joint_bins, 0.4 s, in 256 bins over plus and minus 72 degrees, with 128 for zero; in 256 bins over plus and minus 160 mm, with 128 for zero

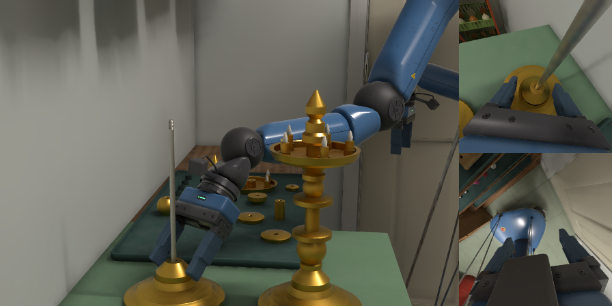R joints 0 -26 132 0 -106 0, 272 -215 843, 0 0 -100, 0 -100 0, 94. L joints 62 26 62 -16 -45 -156, 352 817 841, 15 69 -70, 98 -20 1, 72. Torso joints 693. Base. Camera -179 1589 1230, 48 -85 -22, -87 -49 0

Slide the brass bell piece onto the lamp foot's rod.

128 128 128 128 128 128 255 128 129 126 128 129 128 195 128 128 128 128
